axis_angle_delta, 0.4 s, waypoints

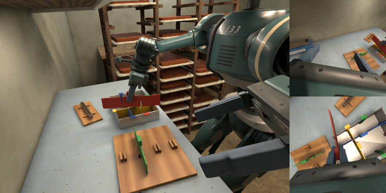R 469 -5 962, 37 -2 -93, -5 -100 0, 12. L 349 417 1111, 87 -22 -44, -31 -94 -14, 110. Base. Camera 439 584 1261, -5 -89 -45, -99 8 -6

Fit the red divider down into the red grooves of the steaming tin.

right position: -1.1 -5.0 0.0; rotation: 0.01 0.00 -1.00 26.9; gripper: 0.0
left position: 0.0 0.0 0.0
base: 0.0 0.0 0.0
